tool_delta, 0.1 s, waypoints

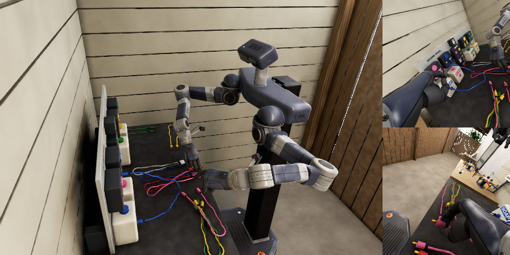R 47 902 1117, 19 98 0, 25 -5 -97, 8, tips 15 34 124, 24 58 126, 7 57 125, -10 42 56, -22 42 51. L 82 679 723, -20 94 27, 88 30 -38, 0, tips 32 -78 94, 29 -110 121, 5 -40 64, -10 -38 58, -22 -38 54. Base. Camera 1014, 1 51 86, 100 -2 0

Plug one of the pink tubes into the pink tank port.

R501499500500500500492t503522492i498488495m499490495r501499501l500500500 L502499500t500501501i500500500r500500501l500500500 B503505500
